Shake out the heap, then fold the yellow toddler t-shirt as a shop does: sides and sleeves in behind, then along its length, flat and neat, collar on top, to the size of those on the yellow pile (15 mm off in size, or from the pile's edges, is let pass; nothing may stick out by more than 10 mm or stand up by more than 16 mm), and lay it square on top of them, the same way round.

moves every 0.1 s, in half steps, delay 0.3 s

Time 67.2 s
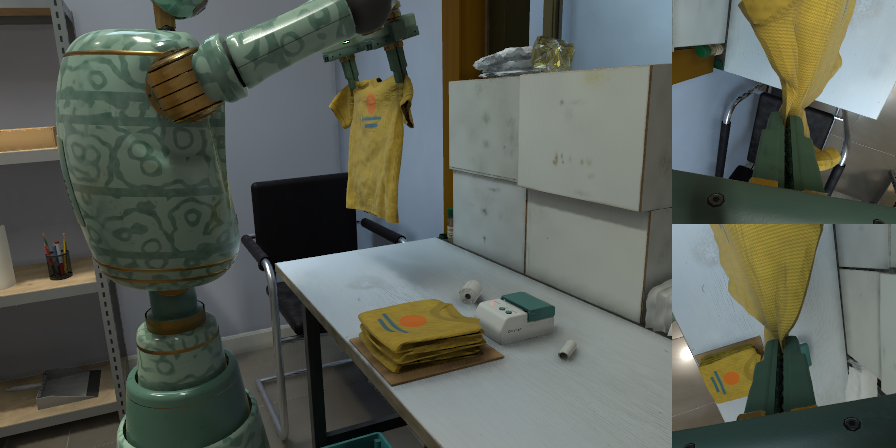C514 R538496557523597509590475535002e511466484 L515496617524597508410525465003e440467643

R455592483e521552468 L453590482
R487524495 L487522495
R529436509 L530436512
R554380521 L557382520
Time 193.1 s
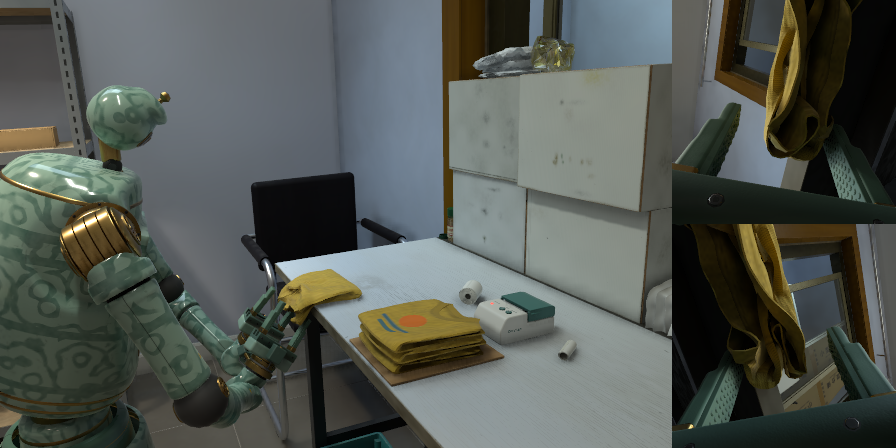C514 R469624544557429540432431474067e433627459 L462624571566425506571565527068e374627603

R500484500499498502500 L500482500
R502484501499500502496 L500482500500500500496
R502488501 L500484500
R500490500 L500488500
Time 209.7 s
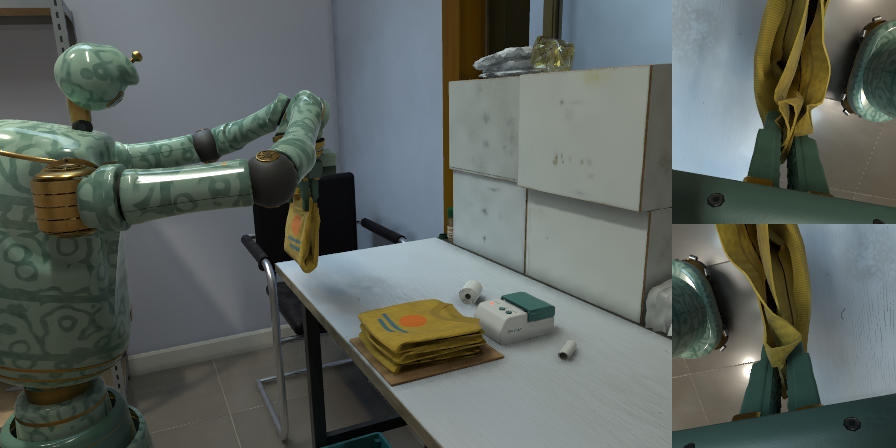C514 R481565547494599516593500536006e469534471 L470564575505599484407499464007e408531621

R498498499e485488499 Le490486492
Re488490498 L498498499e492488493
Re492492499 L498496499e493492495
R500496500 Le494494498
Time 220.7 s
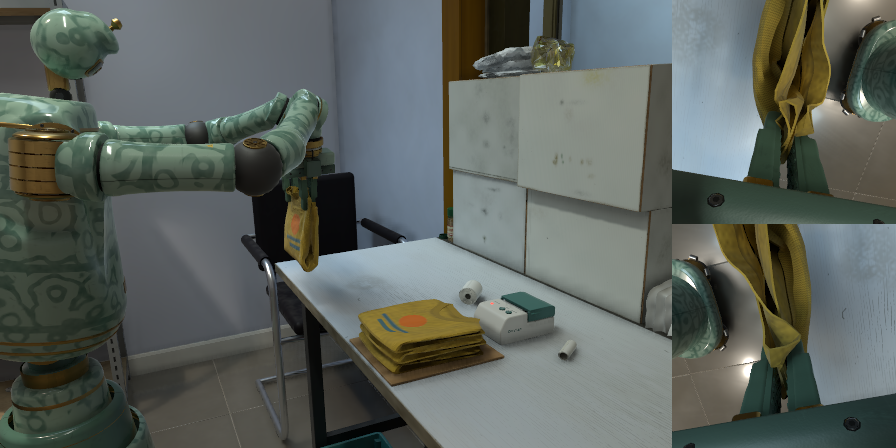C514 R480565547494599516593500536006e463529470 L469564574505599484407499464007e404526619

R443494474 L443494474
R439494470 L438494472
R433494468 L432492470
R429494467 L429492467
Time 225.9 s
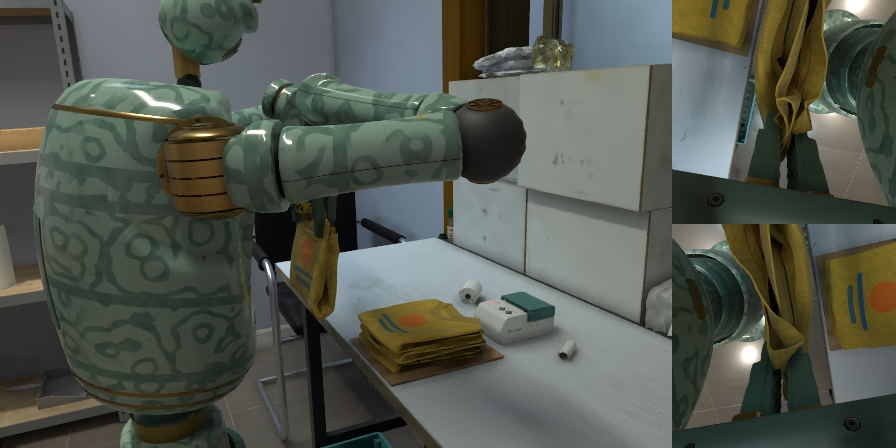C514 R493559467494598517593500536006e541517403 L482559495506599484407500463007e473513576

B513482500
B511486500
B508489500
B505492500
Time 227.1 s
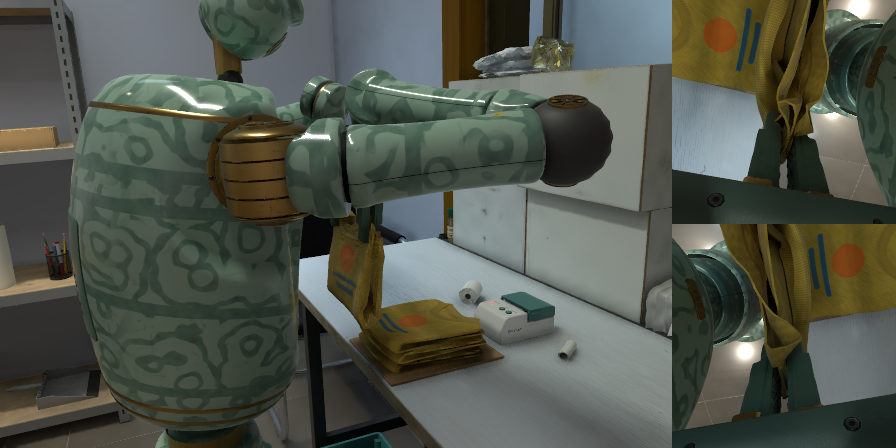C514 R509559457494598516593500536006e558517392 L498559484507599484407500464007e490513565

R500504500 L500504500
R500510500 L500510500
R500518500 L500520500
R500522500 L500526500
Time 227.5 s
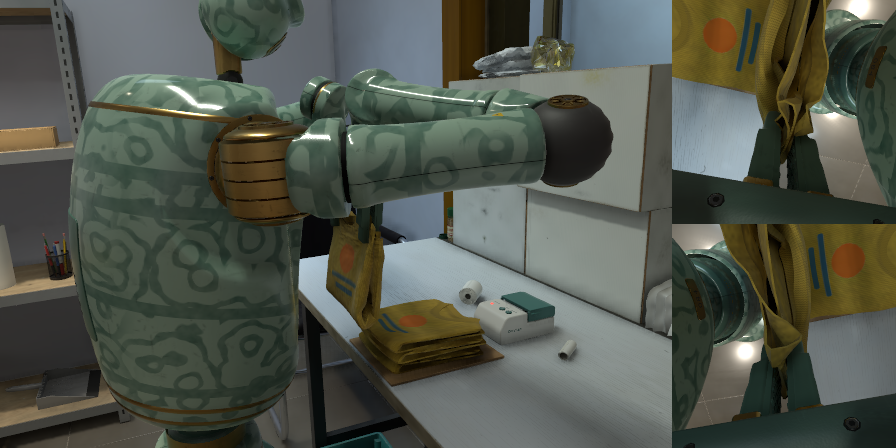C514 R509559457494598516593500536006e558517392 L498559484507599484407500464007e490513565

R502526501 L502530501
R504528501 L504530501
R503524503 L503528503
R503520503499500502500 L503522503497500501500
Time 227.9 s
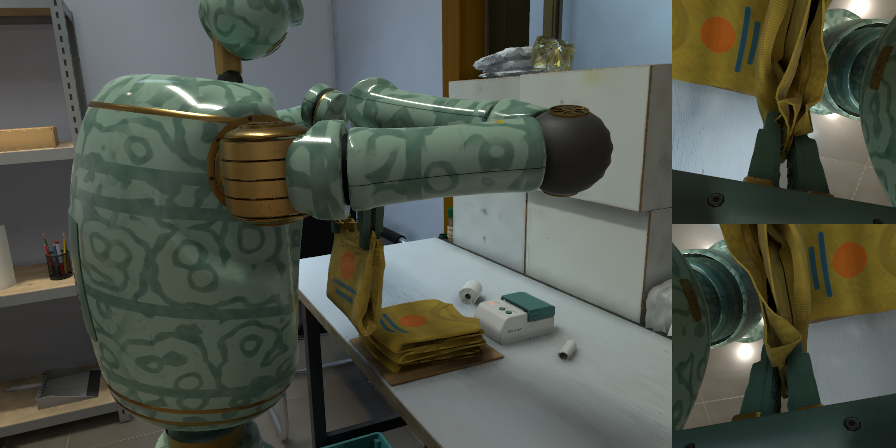C514 R509563457494598516593500536006e558520392 L499563484506599484407500464007e490516565

R506514502498500506500 L505516504496502505500
R509510504496500509500 L507512503496500509500
R513508505496500511500 L513508505496500511500
R517506506496500511500 L517506506495500513500
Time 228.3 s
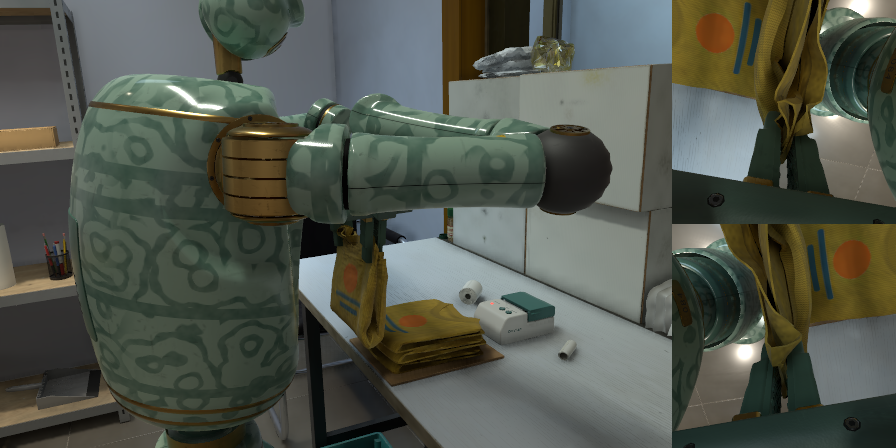C514 R510569457493598516593500536006e558525392 L500569485506598484407500464007e489522566

R521504508496500511500 L521504508495500513500
R524504509495500513500 L522504509496500511500
R524506509495500513500e498520495 L522506509496500511500
R522506509496500511500 L522508509498500512500
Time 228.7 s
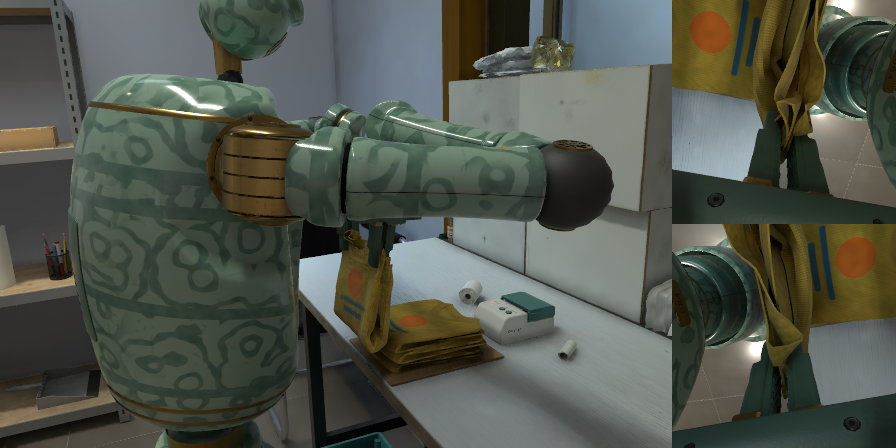C514 R513571458486598513593508536006e558529390 L503571486498598480407491464007e488526568

R522508509496500511500 L522508509495500513500
R522508509496500511500 L521508508495500513500
R522510509495502513500 L521510508495500513500
R524512509495502513500 L521510508496500511500
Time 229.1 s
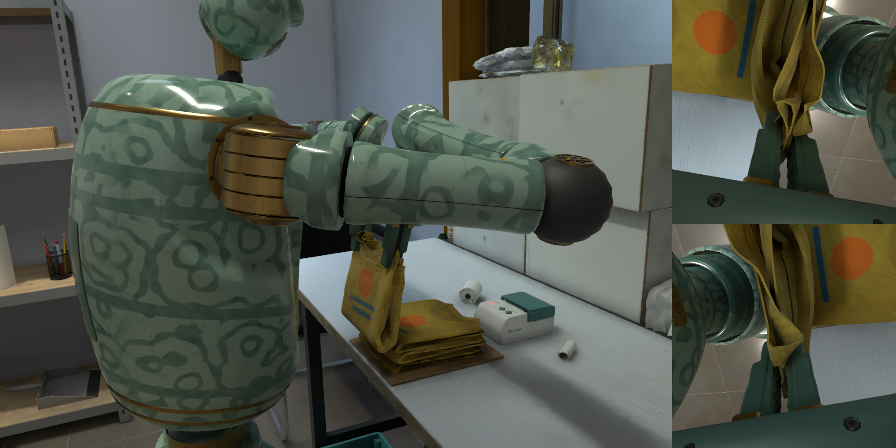C514 R518572460478597510592517536006e557532389 L507572488491597477408483464007e487528568

R524512509495500513500 L522512509495500513500e505518493
R524514511495500513500 L522512509495500513500e505518491
R524514511495500513500 L522512509495500513500e508514490
R522514509496500511500 L521514508495500513500
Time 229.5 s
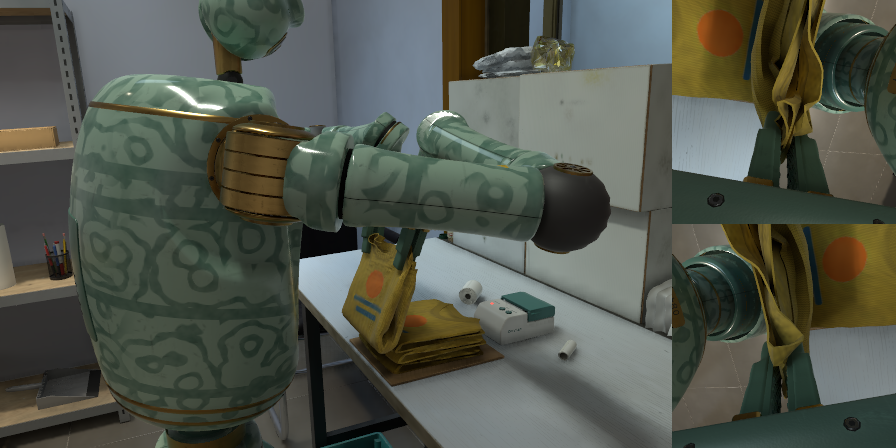C514 R523575462468594506590528534006e557535389 L512575490481594474410472466007e487531568

R523516507496500511500 L521516508497500514500
R522516509495500513500 L522516509498500512500
R522518509495500513500 L521518508496500511500
R522520509495500513500 L521520508495500513500
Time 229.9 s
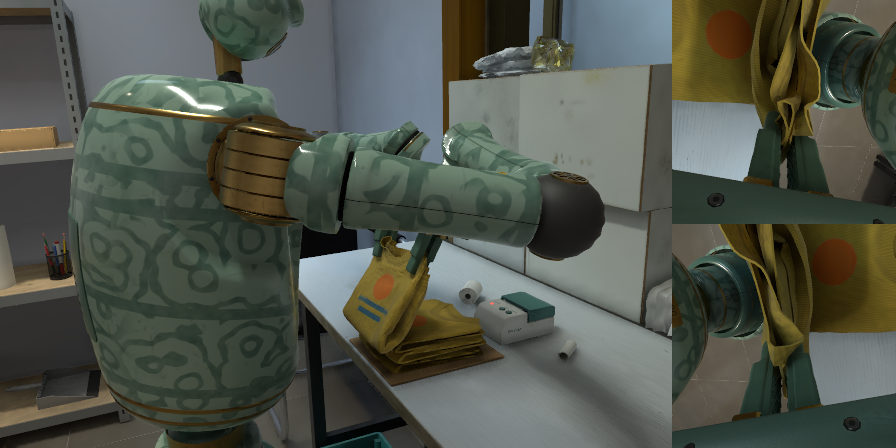C514 R529578465459591503586538533006e556537391 L517578492471591470414461467007e488534566

R521520508496500511500 L521520508495500513500
R521520508496500511500 L521520508495500513500
R521522508495500513500 L519520507495500513500
R519522507495500513500 L517520506495498513500
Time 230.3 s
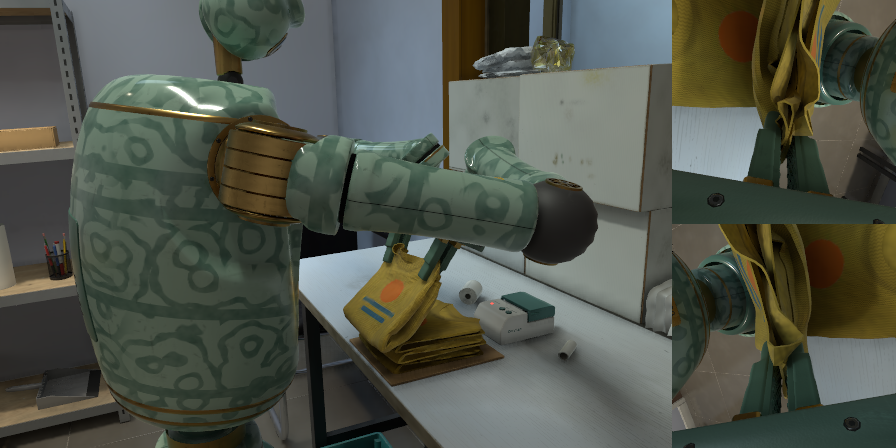C514 R534582466450586499582548532006e556540394 L522582494462587467418452469007e491536563

R519522507495502513500 L517522506495498513500
R519524507496502511500 L517524506496500511500
R519528507495500513500 L519526507495500513500
R516528508495500513500 L519526507495500513500
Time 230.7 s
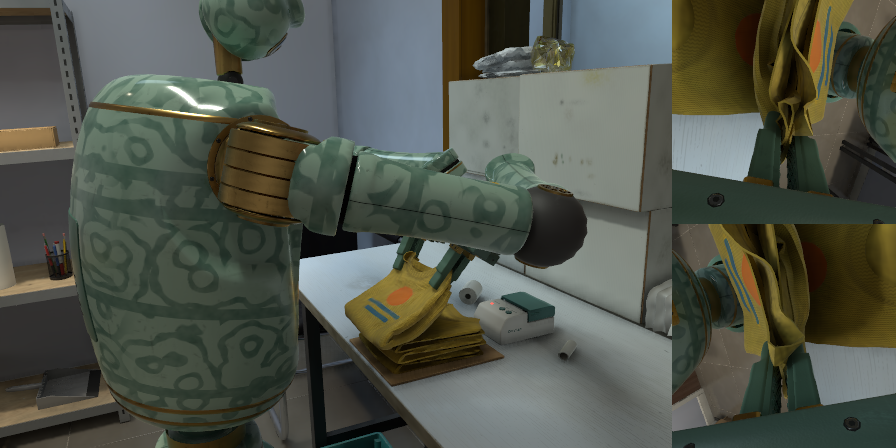C514 R538587468442581496577557530006e555542399 L527586495454581463423443470007e493539559

R517526506496500511500 L515526506495500513500
R516524504496500511500 L513522505496500511500
R511516504496500509500 L509516504497500507500
R507510505 L506510502500500506500
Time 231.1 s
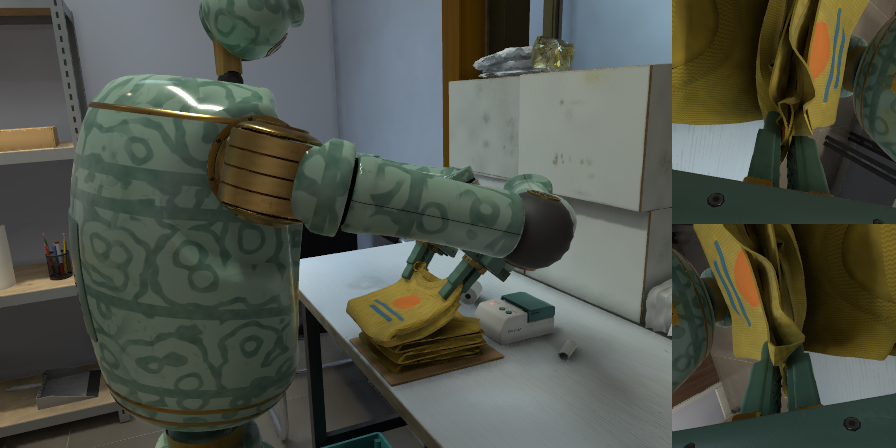C514 R542593470434575493571565527006e554545405 L531592497447575460429435473007e497542554

R502504501499500502500 L502504501
L500500500500500500500
hold
hold
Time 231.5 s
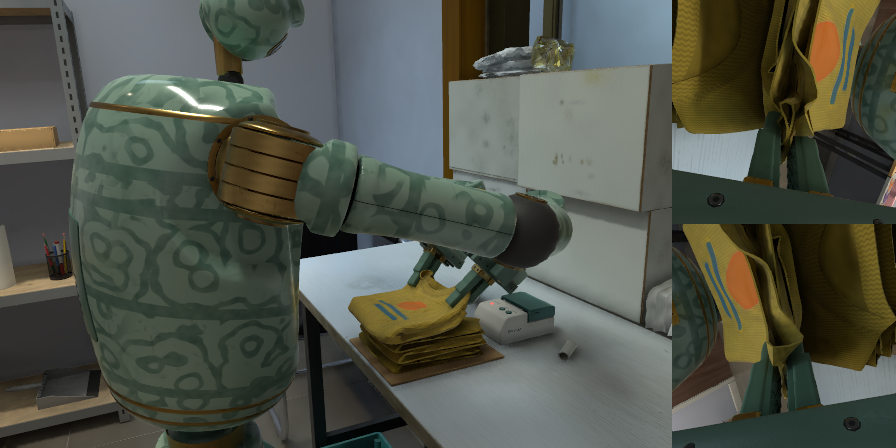C514 R545596471429570492566570526006e553546411 L533596498442570458434430474007e499544549

hold
hold
hold
hold
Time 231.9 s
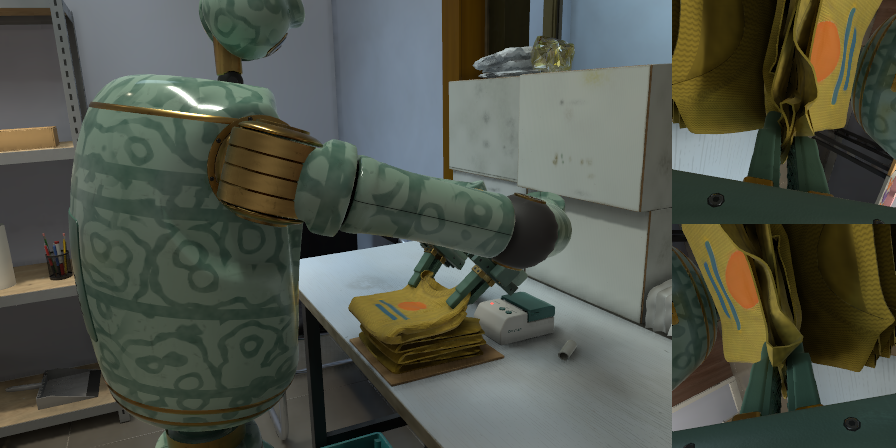C514 R545597471429570492566571526006e553546411 L533596498442570459434429474007e500544549

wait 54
R500500500 L500500500
R502502501 L504502501
R504502501498500499500 L506502500
R506502500 L508502501
R506504500501500498500 L510504502501502498500
R506504500501500498500 L511504504
R506504500 L511504504
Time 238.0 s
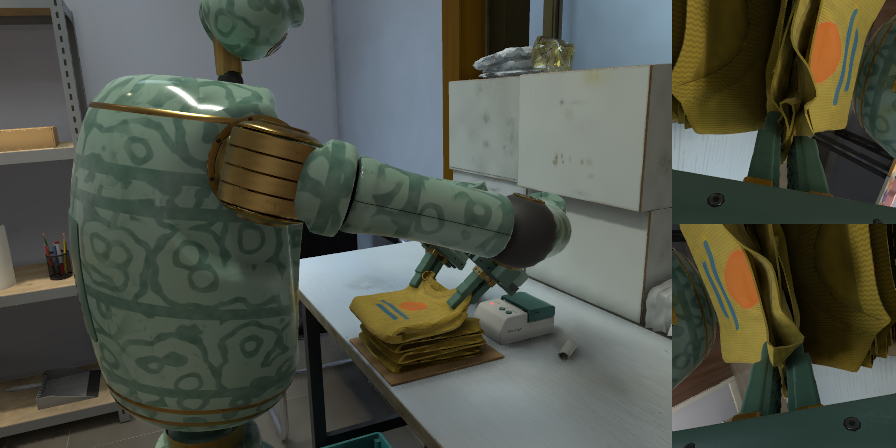C514 R545597471429570491566571526006e552546412 L534596498442570459434429474007e500544548

R506504502 L510504502
R504502501501500498500 L506504500
L504502501501500498500
R500500500
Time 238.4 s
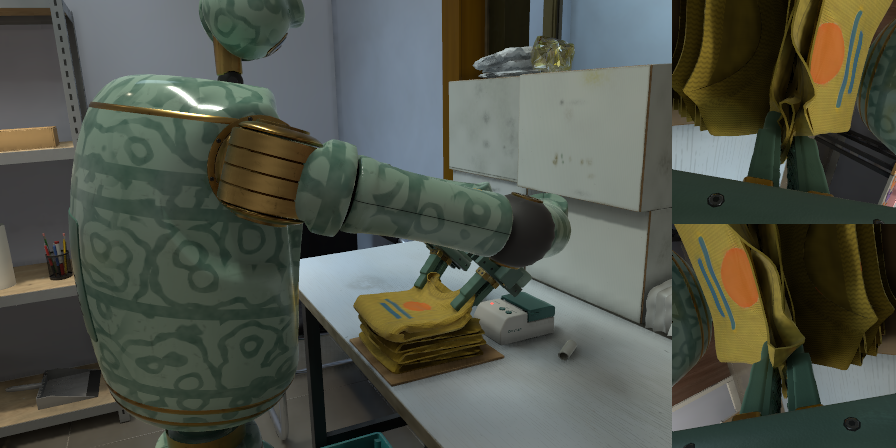C514 R547598471430570491567570526006e552546413 L537597499442570459433430475007e501544546

hold
hold
hold
hold
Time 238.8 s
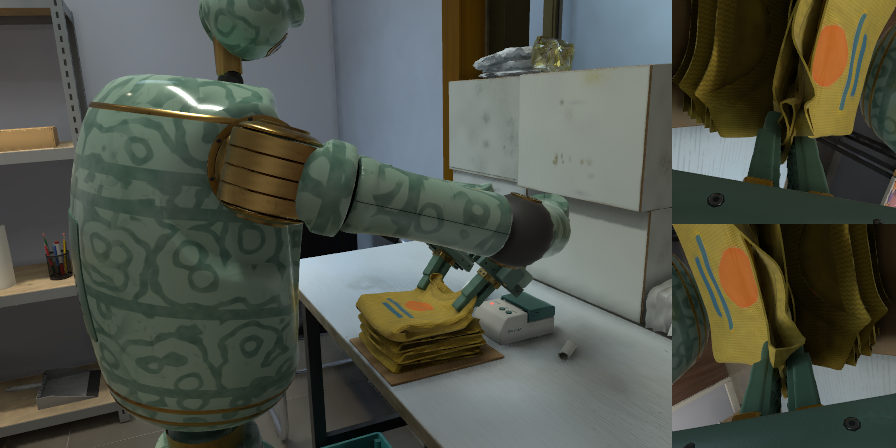C514 R548599471430571491567569526006e552546413 L538598499442571459433431475007e502544545

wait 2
R499498497500500500505 L498498499500500500505
R497496497 L496496499
R496496499500500500506 L496496499500500500506
R496496499 L496496499
R494494498500500500506 L496496499500498500506
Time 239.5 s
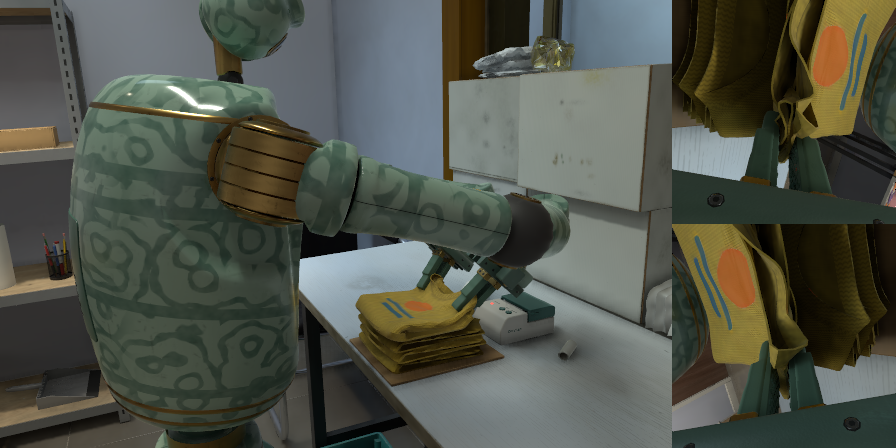C514 R548599471430571491567569526012e552546413 L538598499442571459433431475012e502544545

R494494498 L496494499
R496496499500500500506 L494494498500500500506
R497496497
hold
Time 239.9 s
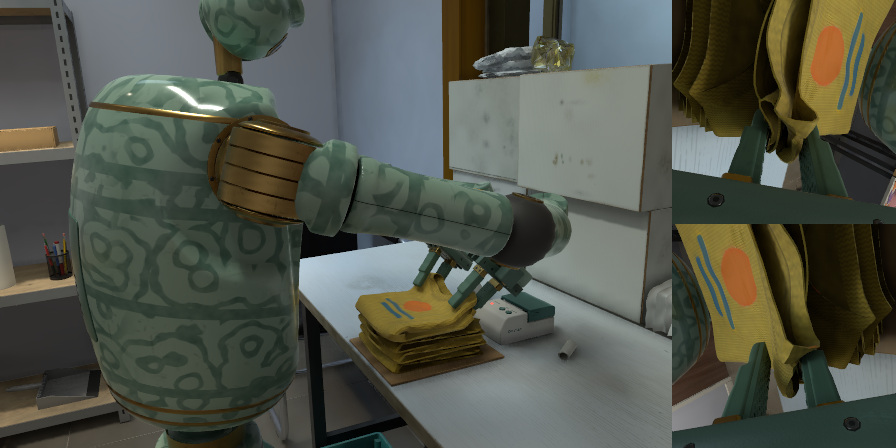C514 R547598471430571491567569526024e552546412 L537597499442571459433431475024e501544546

R500498500 L501498498501500498500
R503500503501500496500 L504498500501500496500
R509500504502500494500 L509500504502500494500
R514500503502500494500 L513500505502500494500
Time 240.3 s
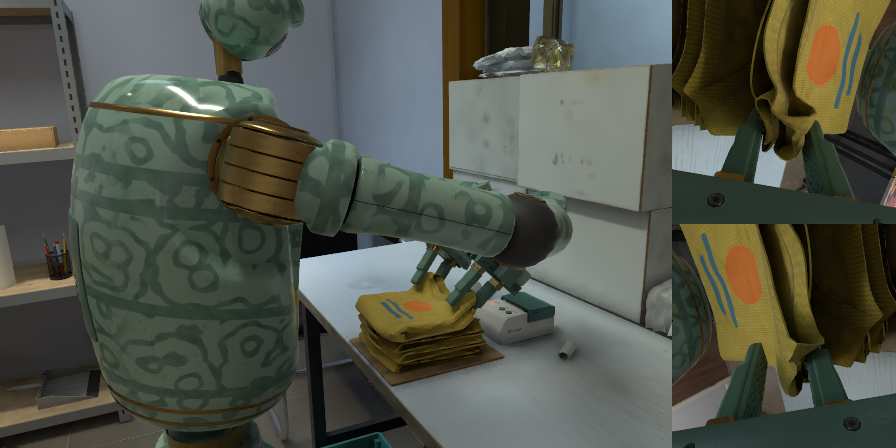C514 R547597470430571491567569526030e553546411 L537597499443571459433431474030e501544547

R517498506502500494500 L515500506502500494500
R517500506502500494503 L517500506502500494500
R517500506502500494500 L519500507502500494500
R517500506502500494500 L519498507502500494500
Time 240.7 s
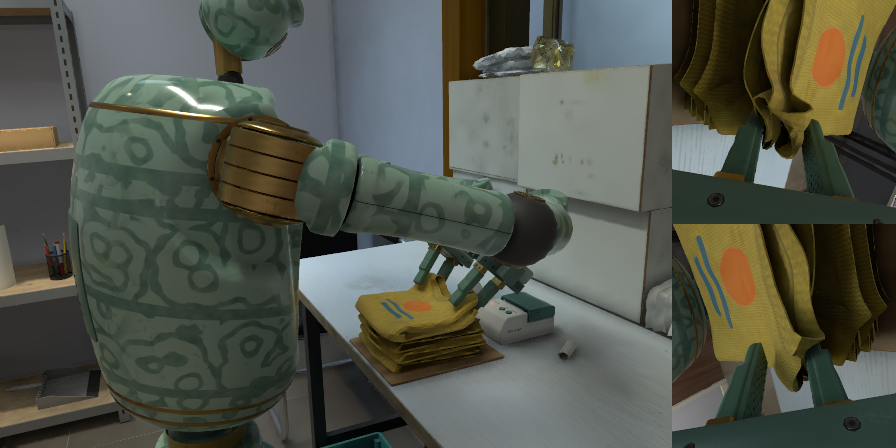C514 R548598471432573492569567527030e553546412 L539597499445573460431433473030e502544546

R519500507503500493500 L517498506503500493500
R519500507504500491500 L519500507503500493500
R520498510504500491500 L521500508503500493500
R521496508503500493500 L521498508504500491500
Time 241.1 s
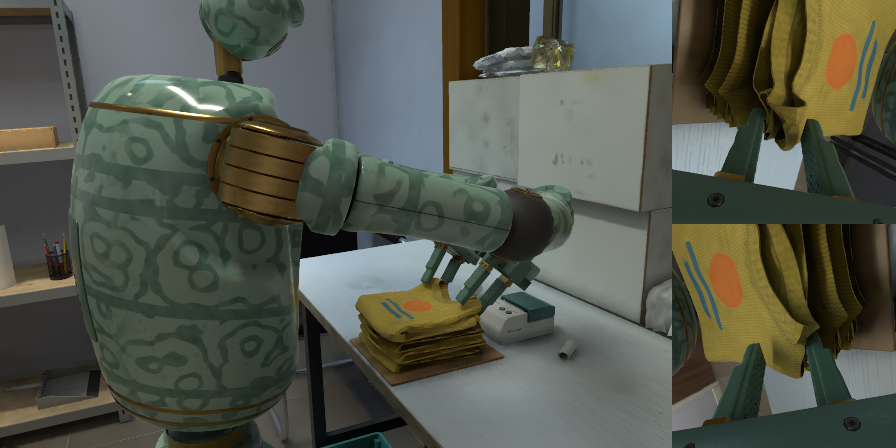C514 R552598473435576493572564528033e552545414 L543597501448576461428436472030e503543544

R521498508503500493500 L519498507504500491500
R517498506503500493500 L519498507503500493500
R513498505502500494500 L515498506502500494500
R509498504502500494500 L509498504
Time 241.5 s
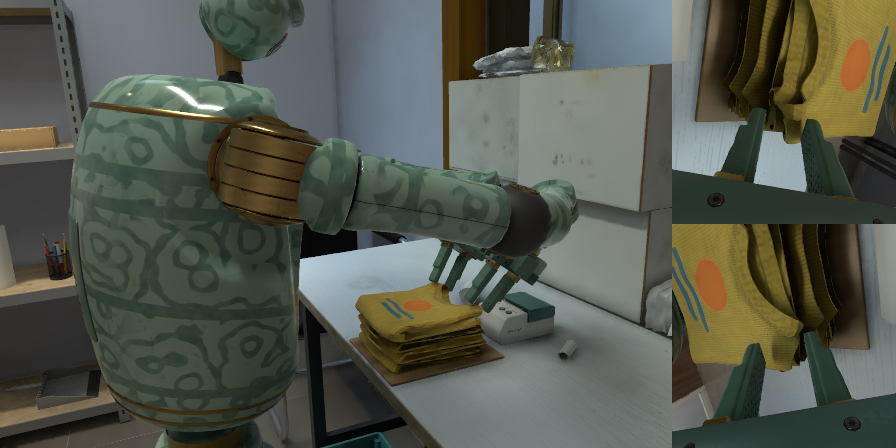C514 R557598474440580495575559529033e552544416 L547597503452580463424441471030e504542543

R505498504 L504498501501498498500
hold
hold
hold
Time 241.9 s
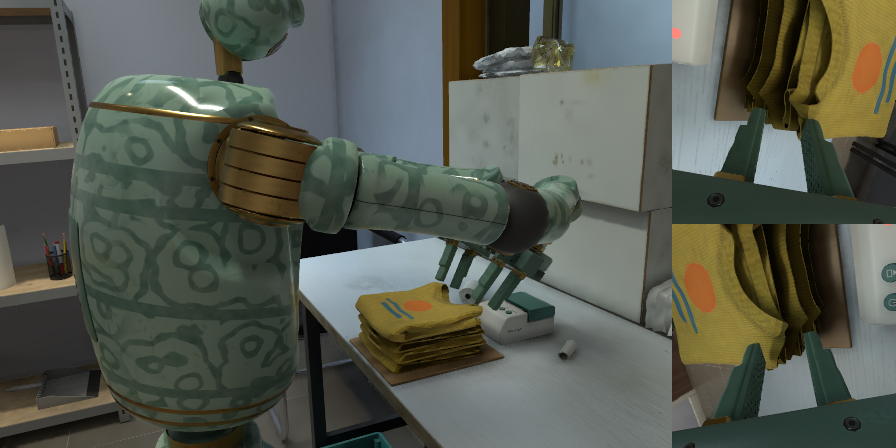C514 R560597476443582496578555530033e552543417 L550597504455582464422445470030e505541541

R500494500501500498500 L500494500501500498503
R502486501501500496500 L502488501501500496504
R504478501502500494500 L502478501505500493500
R504474501503500493503 L504474501505502491500
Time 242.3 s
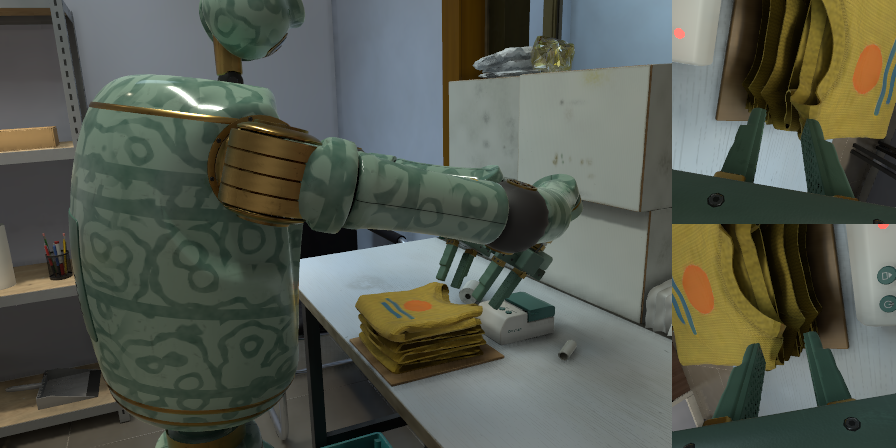C514 R560597476444583497578554530033e552543417 L550596504456582464422445470030e505541542

R504472501504500491500 L503472503504502491500
R503472499504500491508 L501472503504500491507
R500472496504500489500 L497472501504500489500
R492474493505500487505 L489474500505500487506
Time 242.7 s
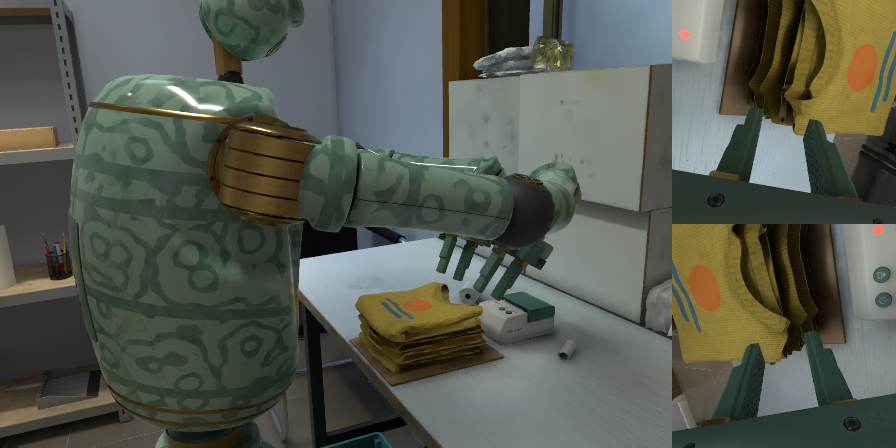C514 R561593476448585498581550531036e553541415 L551592504460586467419450469034e504539544

R486474486504500484500 L479474498508500486500
R477474481504500484506 L470474499508500484506
R473472475505500482500 L464474499508502484500
R470474471505500482506 L458474499508502484505
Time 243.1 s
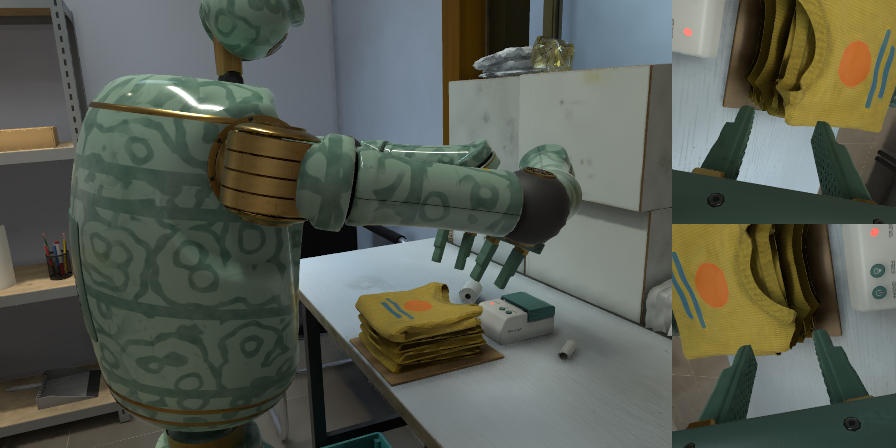C514 R561587475456590501585541533047e555538409 L550587505468590470415459467047e501536550

R468476471504498484500 L456474498508500486500
R468478473505498487505 L457476501506500485506
R471480476504500489500e499496463 L461480500505502487500
R474482479502500490506e498496471 L466482500505502491506
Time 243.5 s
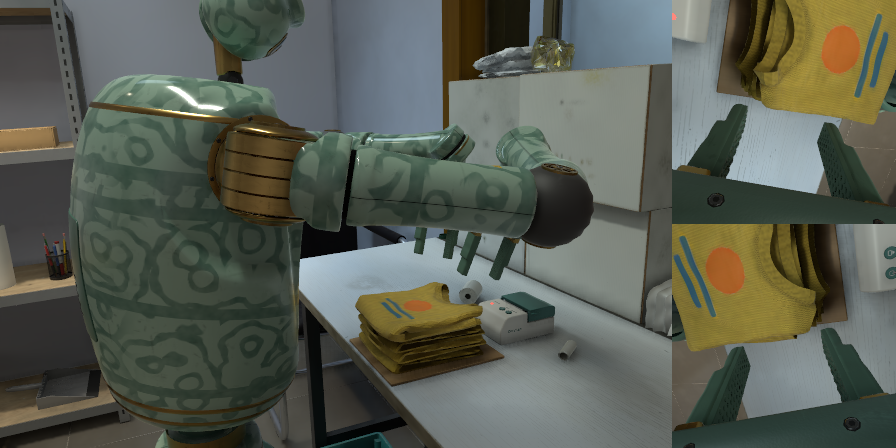C514 R556582471467594504589530534059e557536398 L544582505478595476411471465058e495533559

R481488482501498492500 L475486499504500495500
R487492489 L484492498501500496500
R493496495501500498500 L492496499
hold
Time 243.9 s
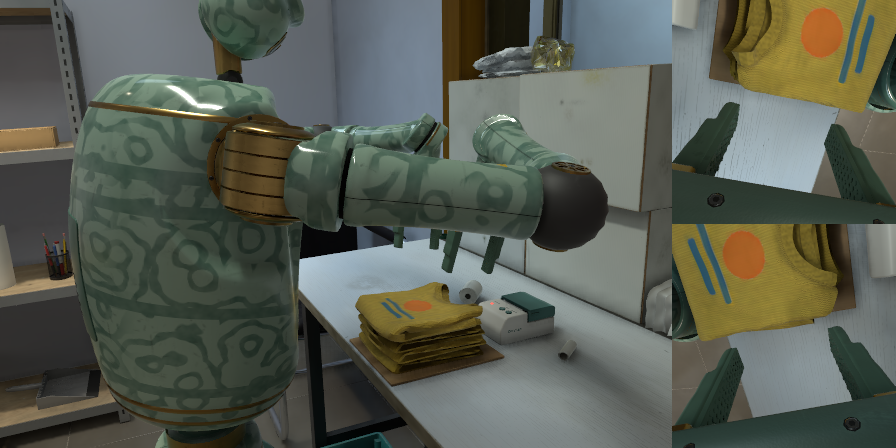C514 R550578465478597506592519535070e557534390 L535577505488597481408482464070e489530566

hold
hold
R493500497500500500504 L493500497501500498504
R483500494501500498508 L483500494501500496508
R470500489502500494500 L470500489502500494500
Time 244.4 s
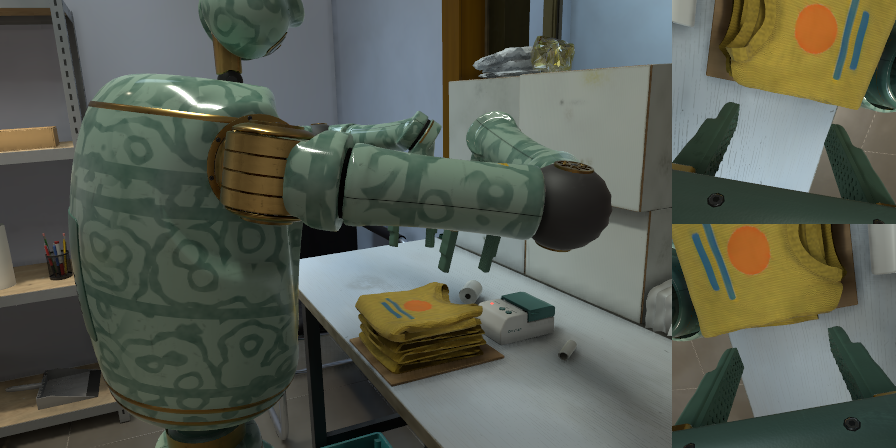C514 R549577464479598507592517535070e557534388 L533576504489598481408483464070e488529567

R459500484503500493505 L461500485502500494504
R451502483504500491500 L451502481503500493500
R445502481504500491504 L447502477504500491504
R444502478504500491500 L445502477504500491500
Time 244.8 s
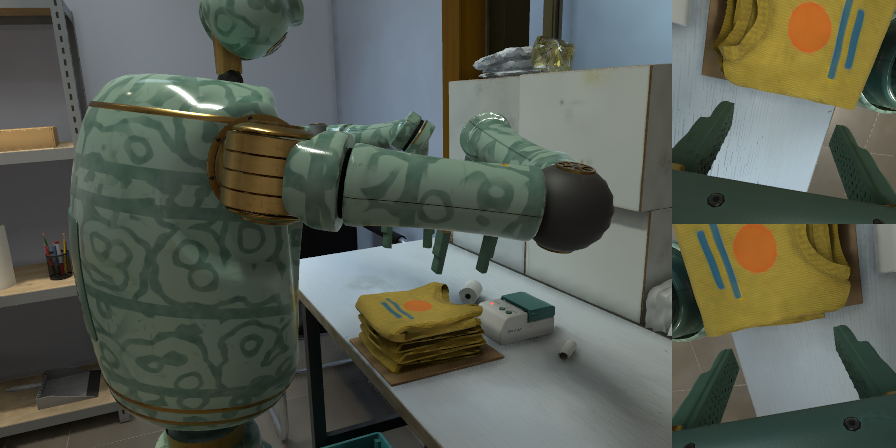C514 R546577463481598508592515535078e557534387 L530577503492598482408486464078e487529568

R444502478504500491504 L447500477504500491505
R450502481503500493500 L450500481504500491500
R457500483500498494504 L455500483503500493504
R466500489502498494500e501502503 L466502487502502494500
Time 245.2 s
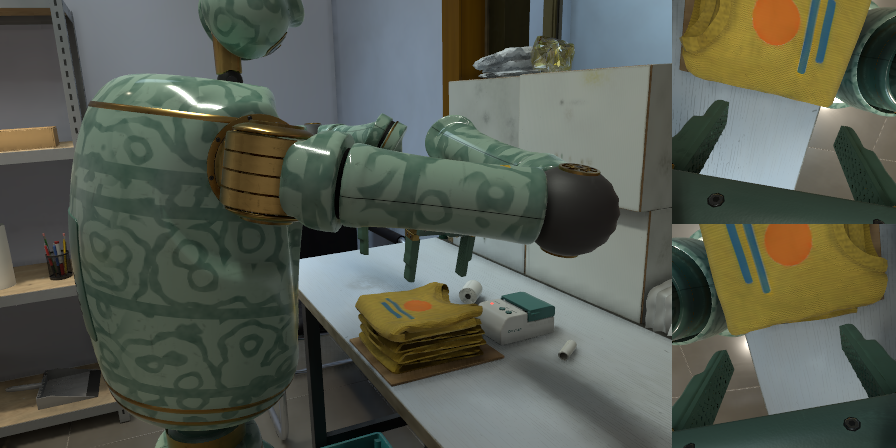C514 R535578459488599511593507536087e556534383 L519577499498599484407493464086e484529570

R477500493501500496500e501506503 L479500492
R489500496
hold
L498500499
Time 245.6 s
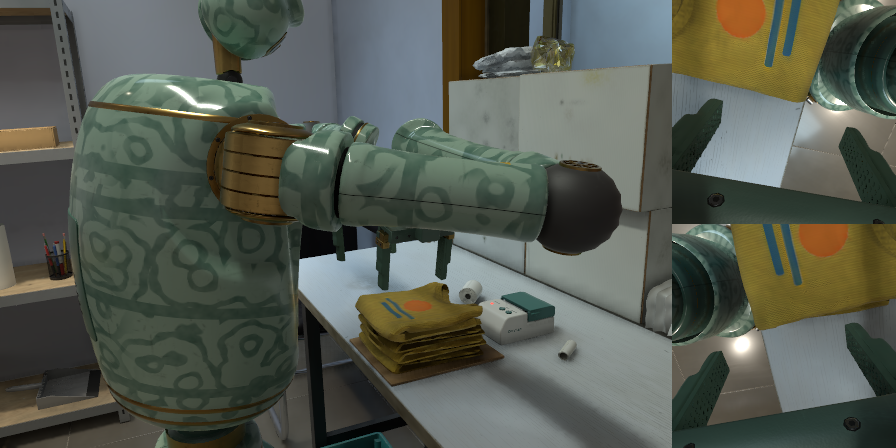C514 R526578456494599512593501536095e556533382 L511578495504599487407499464095e483528571

hold
R500500500500500500487 L499500497500500500486
R500504500 L501504498
R499510502498500499487 L501510498502500501481
